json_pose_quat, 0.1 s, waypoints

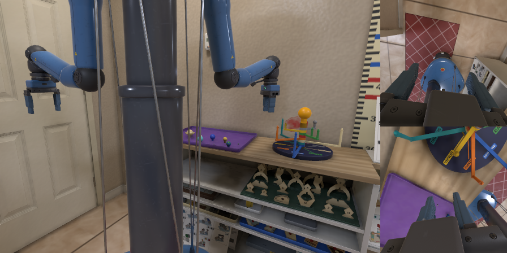R 276 -581 196, -1 0 -100, -100 -3 1, 36. L 279 450 226, 2 3 -100, 76 -65 0, 94. Base. Camera -702 -29 339, 97 -15 -21, -15 -99 -1
{"right": {"position": [0.276, -0.581, 0.196], "rotation": [0.004, 0.717, -0.697, -0.001], "gripper": 0.036}, "left": {"position": [0.279, 0.450, 0.226], "rotation": [0.008, -0.907, -0.421, -0.015], "gripper": 0.094}, "base": [0.000, 0.000, 0.000]}

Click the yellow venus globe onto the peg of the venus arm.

{"right": {"position": [0.301, -0.527, 0.162], "rotation": [-0.001, 0.768, -0.641, -0.001]}, "left": {"position": [0.279, 0.451, 0.226], "rotation": [0.009, -0.907, -0.422, -0.015]}}
